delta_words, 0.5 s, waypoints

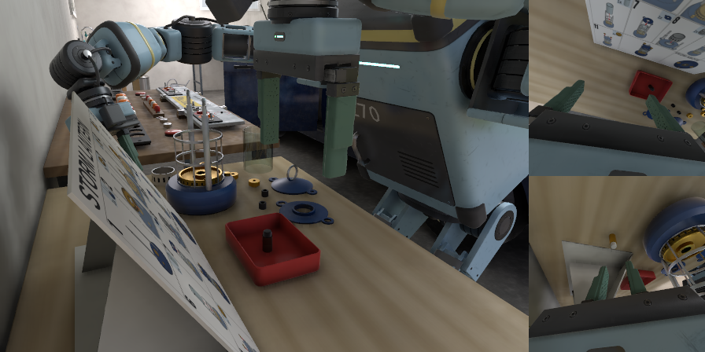R -254 240 646, 42 87 -26, 54 -1 84, 32. L 35 111 370, 0 100 0, -48 0 88, 110. Base. Camera 349, 0 36 93, 100 0 0

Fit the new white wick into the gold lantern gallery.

R right 1 down 55 near 3 cw 12 L right 0 B500500500
